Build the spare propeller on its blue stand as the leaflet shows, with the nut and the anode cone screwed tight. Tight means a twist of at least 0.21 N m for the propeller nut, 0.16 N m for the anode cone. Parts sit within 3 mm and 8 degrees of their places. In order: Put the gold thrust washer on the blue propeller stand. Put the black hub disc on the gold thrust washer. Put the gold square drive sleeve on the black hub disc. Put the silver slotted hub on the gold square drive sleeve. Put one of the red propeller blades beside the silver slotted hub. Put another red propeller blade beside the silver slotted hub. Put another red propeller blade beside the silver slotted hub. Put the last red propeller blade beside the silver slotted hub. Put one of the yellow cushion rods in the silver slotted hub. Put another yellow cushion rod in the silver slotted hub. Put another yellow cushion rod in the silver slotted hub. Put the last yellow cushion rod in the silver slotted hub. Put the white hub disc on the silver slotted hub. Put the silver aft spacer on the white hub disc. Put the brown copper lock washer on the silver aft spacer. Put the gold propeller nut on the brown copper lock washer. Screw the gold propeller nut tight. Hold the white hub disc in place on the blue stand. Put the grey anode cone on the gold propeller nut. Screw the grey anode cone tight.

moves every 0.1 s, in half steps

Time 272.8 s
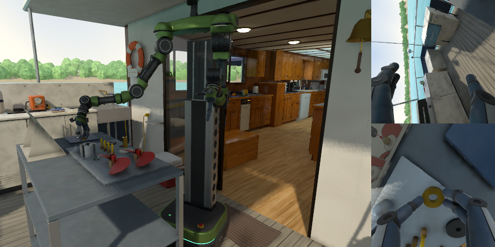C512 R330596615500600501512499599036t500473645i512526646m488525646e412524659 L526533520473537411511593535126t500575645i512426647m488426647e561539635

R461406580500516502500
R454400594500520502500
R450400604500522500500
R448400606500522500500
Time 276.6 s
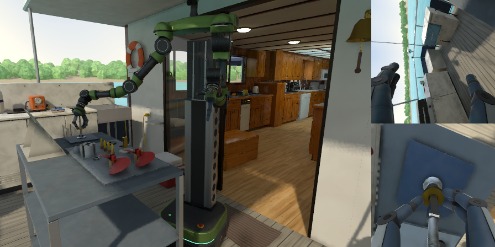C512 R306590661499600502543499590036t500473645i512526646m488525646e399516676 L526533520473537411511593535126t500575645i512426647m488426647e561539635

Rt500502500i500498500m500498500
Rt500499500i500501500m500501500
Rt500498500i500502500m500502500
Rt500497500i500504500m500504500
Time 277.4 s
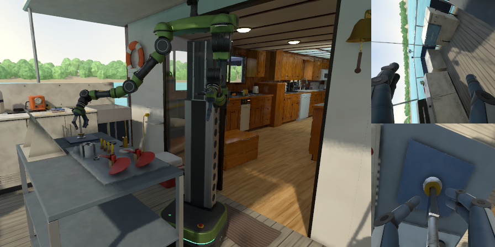C512 R306590661499600502543499590048t500467645i512532647m488532646e399516676 L526533520473537411511593535126t500575645i512426647m488426647e561539635

Ri500501500
R502498500
R502488500m500501500
R502474500
R502444501
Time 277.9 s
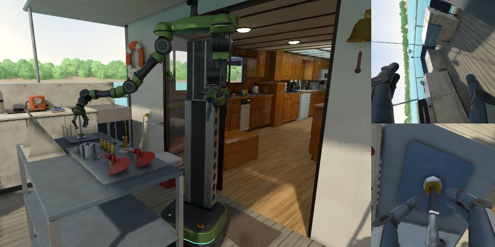C512 R306589661499600502543499590051t500466645i512533647m488533646e399517676 L526533520473537411511593535126t500575645i512426647m488426647e561539635

R502418501
R502392501
R502384501
R502400501
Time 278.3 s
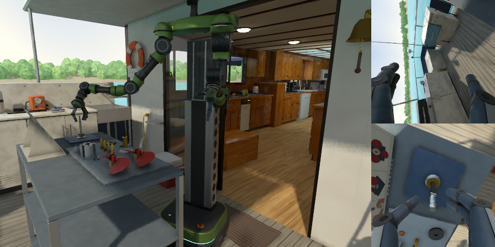C512 R306573661498600502543499590051t500466645i512533647m488533646e401518676 L526533520473537411511593535126t500575645i512426647m488426647e561539635

R502428501
R502460500
hold
hold
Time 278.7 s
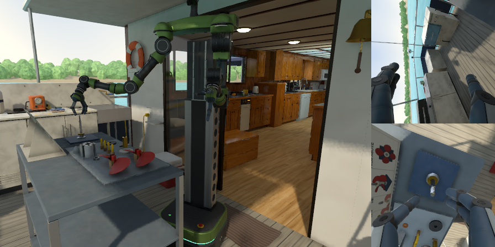C512 R306564661498600502543499590051t500466645i512533647m488533646e401518676 L526533520473537411511593535126t500575645i512426647m488426647e561539635

hold
hold
R513498495t500495500i500505500m500504500
R531496486500502500500t500487500i500513500m500513500
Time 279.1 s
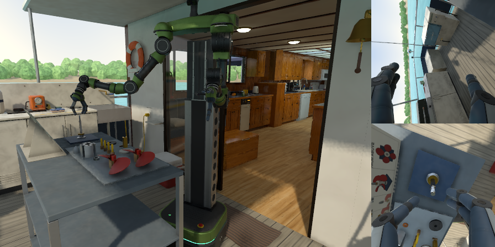C512 R307564660499600502543499590055t500464645i512535647m488535646e401518676 L526533520473537411511593535126t500575645i512426647m488426647e561539635

R566510467500504500500t500481500i500519500m500519500
R597526451500506498500
R624546436t500491500
R637558430498504499500
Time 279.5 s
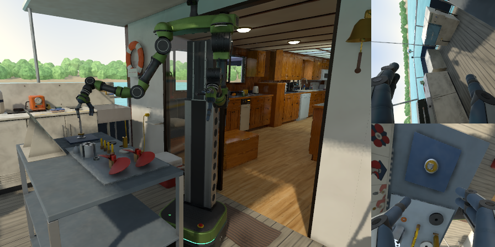C512 R322568652499600502546499589088t500447645i512552647m488552646e413526673 L526533520473537411511593535126t500575645i512426647m488426647e561539635

R642570427498504499500
R642574427
R640578427
R638582428500498498500
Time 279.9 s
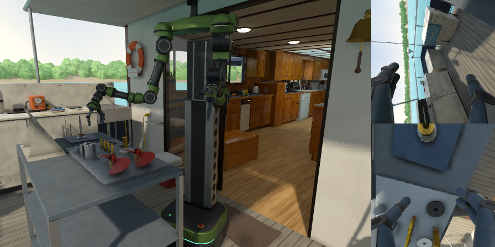C512 R345580640499600501547499588089t500446645i512552647m488553646e435536671 L527533520473537411511593535126t500575645i512426647m488426647e561539635

R633584431
R624584437500496498500
R606576446498494499500
R584568458
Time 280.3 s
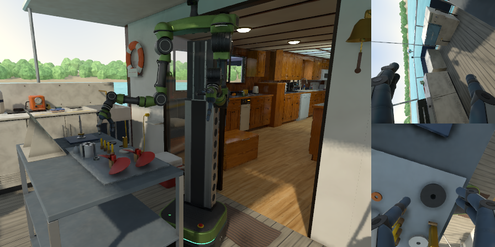C512 R365593630500600501545499589089t500446645i512552647m488553646e453539673 L527533520473537411511593535126t500575645i512426647m488426647e561539635

R557554471
R535542483
R516524492500498500500
hold
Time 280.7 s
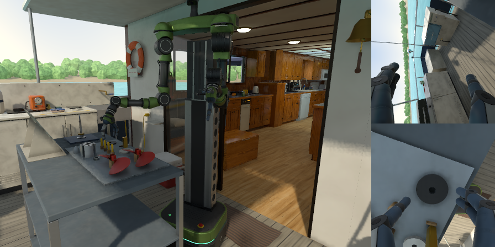C512 R371599627500600501544499590089t500446645i512552647m488553646e458540675 L527533520473537411511593535126t500575645i512426647m488426647e561539635

hold
R500502502
hold
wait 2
R500510500
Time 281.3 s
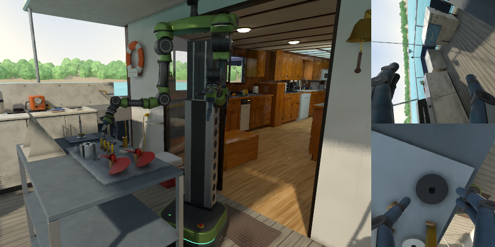C512 R371599627500600501543499590089t500446645i512552647m488553646e459540675 L527533520473537411511593535126t500575645i512426647m488426647e561539635

R500522498
R500534498
R500540498
R500540500
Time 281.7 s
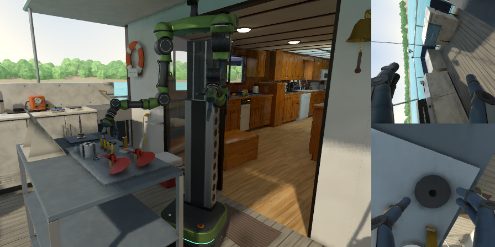C512 R371604627500600501543499590089t500446645i512552647m488553646e458540674 L527533520473537411511593535126t500575645i512426647m488426647e561539635

R500538500
R500530500
R500520500
R500512500
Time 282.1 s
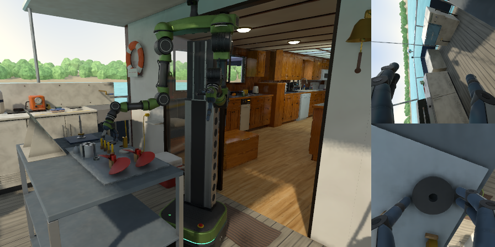C512 R371609627501600501543499590089t500446645i512552647m488553646e457540674 L527533520473537411511593535126t500575645i512426647m488426647e561539635

hold
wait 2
Rt500505500i500496500m500495500
Ri500495500m500494500
Rt500505500i500495500
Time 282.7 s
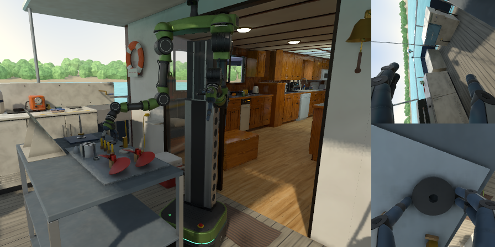C512 R370609627500600501543499590084t500449645i512550646m488549646e457540674 L527533520473537411511593535126t500575645i512426647m488426647e561539635

Rt500505500i500495500m500494500
Rt500506500i500495500m500494500
Rt500501500i500495500
Rt500502500i500499500m500498500
Rt500506500i500497500m500496500
Rt500510500i500494500m500494500
Rt500511500i500493500m500493500
Rt500511500i500492500m500492500
hold
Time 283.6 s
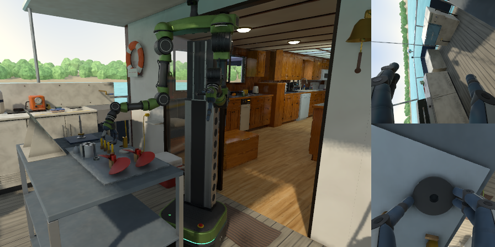C512 R370609627500600501543499590075t500453645i512546647m488545646e457540674 L527533520473537411511593535126t500575645i512426647m488426647e561539635

R502500501
R502496501
R500488502
R500474502
R500464502
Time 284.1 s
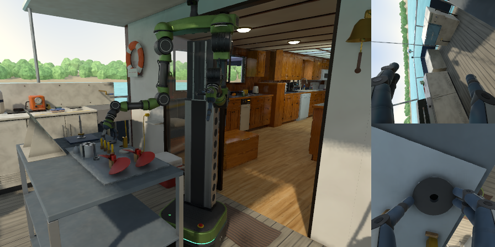C512 R370607627500600501543499590075t500453645i512546647m488545646e457540674 L527533520473537411511593535126t500575645i512426647m488426647e561539635

R502462501
R500470500
R500482500
hold
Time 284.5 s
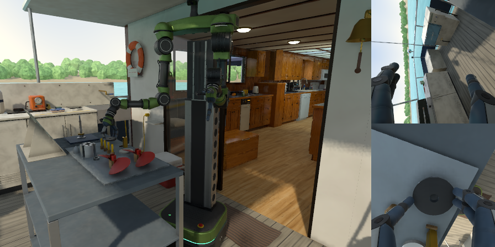C512 R371602627500600501543499590075t500453645i512546647m488545646e458540674 L527533520473537411511593535126t500575645i512426647m488426647e561539635

hold
hold
R499488502
R489470507500502500500
R468444519500504500500
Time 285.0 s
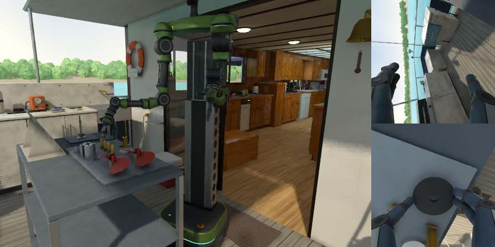C512 R370601627500600501543499590075t500453645i512546647m488545646e458540674 L527533520473537411511593535126t500575645i512426647m488426647e561539635

R444424531
R419410545500504500500
R400406554500506500500
R390408561
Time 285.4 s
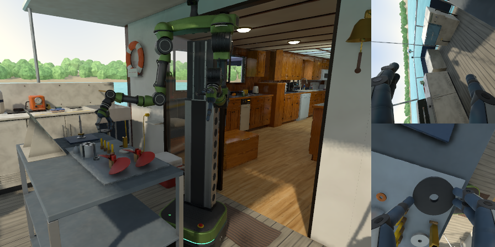C512 R359587633500600500546499589075t500453645i512546647m488545646e449539672 L527533520473537411511593535126t500575645i512426647m488426647e561539635

R384412563500504500500
R380418565
R379422568
R377426568
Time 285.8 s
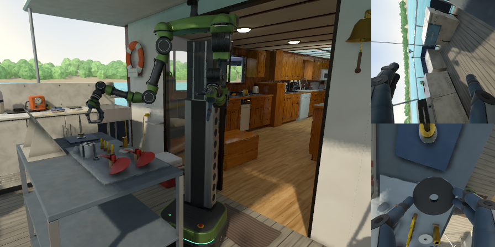C512 R339573643501600500547500588075t500453645i512546647m488545646e431535671 L527533520473537411511593535126t500575645i512426647m488426647e561539635

R375430569500498500500
R375438569500496500500
R380450565500494500500
R395468560
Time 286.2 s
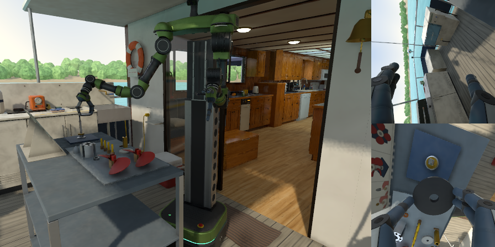C512 R318562654501600500546499589075t500453645i512546647m488545646e410525673 L526533520473537411511593535126t500575645i512426647m488426647e561539635

R413486549500496502500
R442504533
R468514519500498502500
R488514509
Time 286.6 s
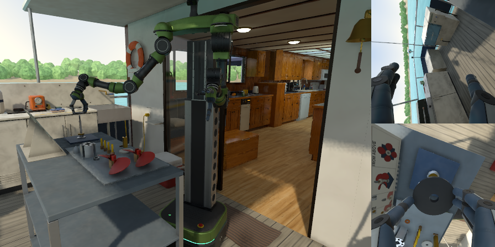C512 R306562660501600500544499590075t500453645i512546647m488545646e399517676 L526533520473537411511593535126t500575645i512426647m488426647e561539635

hold
hold
hold
R502504500
R502510500
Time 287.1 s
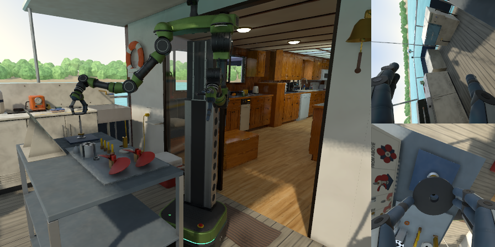C512 R306563660501600500544499590075t500453645i512546647m488545646e399516676 L526533520473537411511593535126t500575645i512426647m488426647e561539635

R504518499
R504524501
R502532501
R502540501
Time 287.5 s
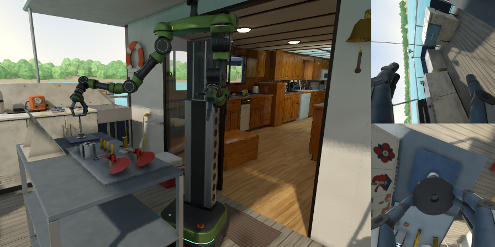C512 R306566660501600500544499590075t500453645i512546647m488545646e399517676 L526533520473537411511593535126t500575645i512426647m488426647e561539635

R502544501
R502546500
R502542500
R502538500
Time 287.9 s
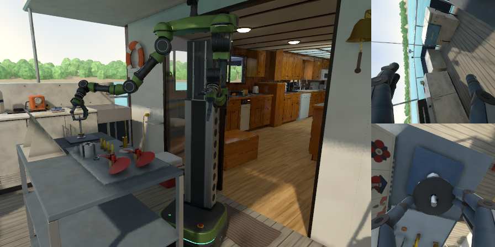C512 R306573660501600500544499590075t500453645i512546647m488545646e399517676 L526533520473537411511593535126t500575645i512426647m488426647e561539635

R502540501
R502546501
R502562501
R502572501
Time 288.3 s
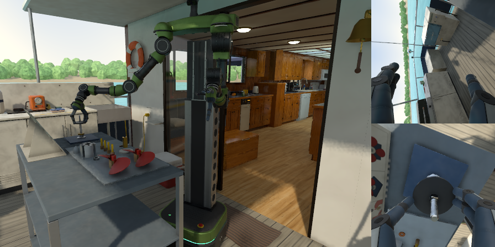C512 R306581660501600500544499590075t500453645i512546647m488545646e399516676 L526533520473537411511593535126t500575645i512426647m488426647e561539635

R502564501
R502548501
R502526500
hold
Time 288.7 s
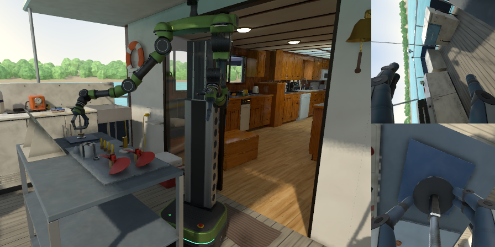C512 R306590660501600500544499590075t500453645i512546647m488545646e397515676 L526533520473537411511593535126t500575645i512426647m488426647e561539635

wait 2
Rt500507500i500494500m500494500
R502500501t500502500i500498500m500498500
Rt500499500i500501500m500501500
Rt500498500i500502500m500502500
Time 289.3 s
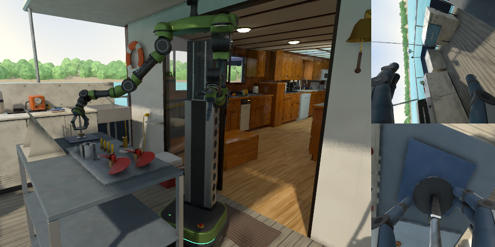C512 R306590660501600500544499590077t500452645i512546647m488546646e397515676 L526533520473537411511593535126t500575645i512426647m488426647e561539635

Rt500497500i500504500m500504500
Rt500496500i500505500m500505500
Rt500495500i500505500m500506500
Rt500496500
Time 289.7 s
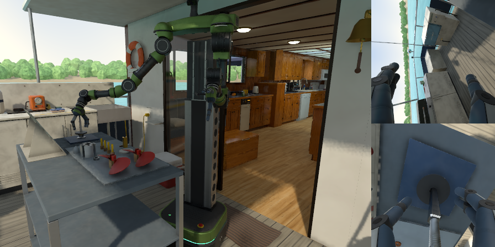C512 R306590660501600500544499590086t500448645i512551647m488551647e397515676 L526533520473537411511593535126t500575645i512426647m488426647e561539635

hold
hold
hold
R502490500
R502474500
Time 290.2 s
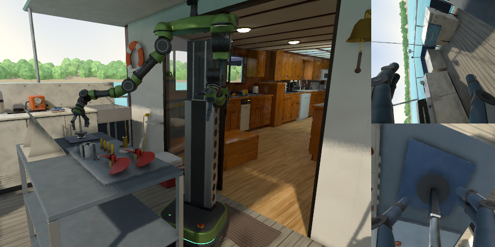C512 R306590660501600500544499590090t500446645i512552647m488553647e397515676 L526533520473537411511593535126t500575645i512426647m488426647e561539635

R502444500
R502416501
R502392501
R502384501
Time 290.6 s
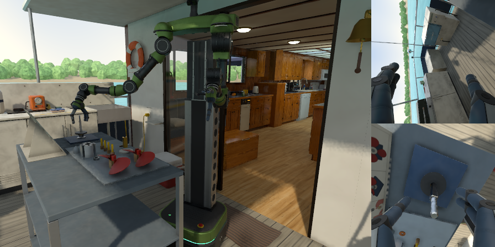C512 R306576660500600500544500590090t500446645i512552647m488553647e400517676 L526533520473537411511593535126t500575645i512426647m488426647e561539635

R502400501
R502428500
R502460500
hold
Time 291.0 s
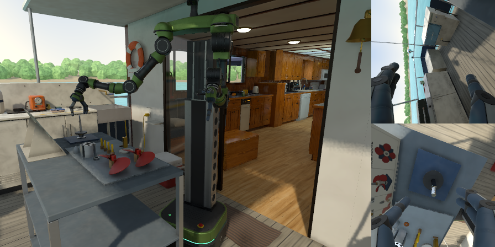C512 R306565660500600500544500590090t500446645i512552647m488553647e399517676 L526533520473537411511593535126t500575645i512426647m488426647e561539635

hold
hold
hold
R513496495500496500500t500504500i500496500m500496500
R530492486500494500500t500512500i500488500m500488500
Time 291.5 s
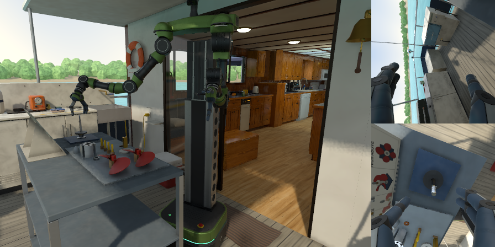C512 R306564660501600500543499590086t500448645i512551647m488551647e399517676 L526533520473537411511593535126t500575645i512426647m488426647e561539635

R562492468500488500500t500512500i500488500m500488500
R592500450500482500500t500512500i500488500m500488500
R620510435500474500500t500512500i500488500m500488500
R634518425500470500500t500512500i500488500m500488500
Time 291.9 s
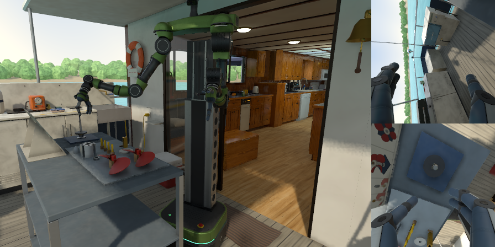C512 R321564652500600501533499594056t500463646i512536647m488536647e409524673 L526533520473537411511593535126t500575645i512426647m488426647e561539635

R639522423500468500500t500501500i500499500m500499500
R641526423500466498500t500505499i500496499m500496499
R641530423498464499500t500501500i500499500m500499500
R641532423498462499500t500505500i500496500m500496500
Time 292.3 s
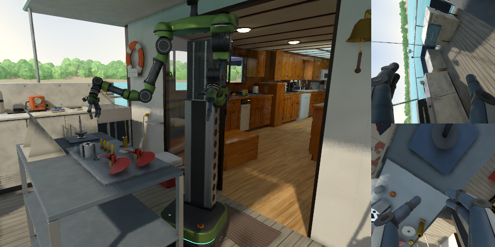C512 R344568639499600500515500599047t500468645i512532646m488532646e427533670 L526533520473537411511593535126t500575645i512426647m488426647e561539635

R639534423500460498500t500507499i500495500m500495500
R637534424500460498500t500501500i500499500m500500501
R636536424500458498500t500504500i500497500m500497500
R636538424500456498500t500499501i500499500
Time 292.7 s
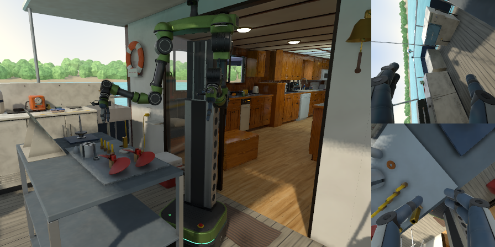C512 R366573627500600500492499600040t500472645i512529646m488530647e443538670 L527533520473537411511593535126t500575645i512426647m488426647e561539635

R634540427498454500500m500498500
R632542427498452500500
R627544431498452499500t500499500
R618544435500454498500
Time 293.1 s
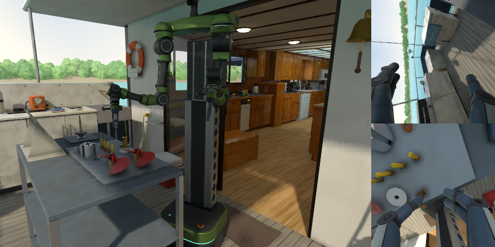C512 R385579617499600500469499595040t500471646i512528646m488528647e455539673 L527533520473537411511593535126t500575645i512426647m488426647e561539635

R602542445500458498500
R581540455500466498500
R558534469498476499500
R536528480498486499500
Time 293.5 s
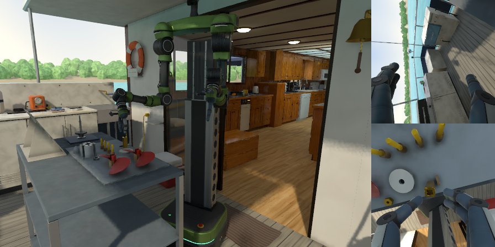C512 R401586608500600500448500586041t500471646i512528646m488528647e460540675 L527533520473537411511593535126t500575645i512426647m488426647e561539635

hold
R508510498
hold
hold
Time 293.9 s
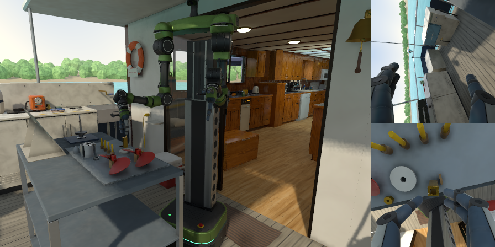C512 R402587607500600500447500585041t500471646i512528646m488528647e461540675 L527533520473537411511593535126t500575645i512426647m488426647e561539635

hold
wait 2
R498512500
R498522500500502500500
R496534499502504500500
